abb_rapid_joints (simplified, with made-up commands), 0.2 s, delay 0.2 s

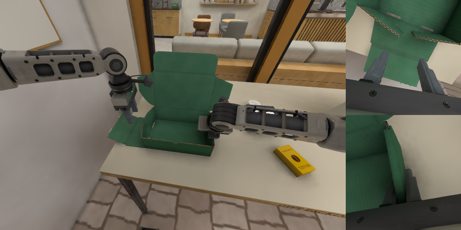R joints 73 35 -92 108 44 -78 83, 489 -112 26, 49 -3 -87, -6 -100 0, 9. L joints 98 44 -103 96 95 -79 -36, 479 195 102, 4 -4 -100, -100 -5 -4, 53. Torso joints 347. Base. Head 5 43. Camera 121 8 446, 73 6 -68, 9 -100 0
T_ROB_R: MoveAbsJ [73.4,35.1,-92.3,108.4,44.0,-78.1,82.9], v10, fine, tool0;
T_ROB_R: g_MoveTo 9.2;
T_ROB_L: MoveAbsJ [98.1,43.8,-103.1,96.1,94.6,-78.5,-35.7], v10, fine, tool0;
T_ROB_L: g_MoveTo 52.5;
Set_torso [347.3];
Set_base [0.0,0.0,0.0];
Set_head [5.0,42.9];

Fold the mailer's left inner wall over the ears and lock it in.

T_ROB_R: MoveAbsJ [72.7,35.1,-92.9,108.1,42.7,-77.2,83.3], v30, fine, tool0;
T_ROB_R: g_MoveTo 8.6;
T_ROB_L: MoveAbsJ [94.3,37.7,-106.9,90.8,93.5,-75.7,-40.9], v200, fine, tool0;
T_ROB_L: g_MoveTo 79.5;
Set_torso [344.5];
Set_head [4.9,42.9];
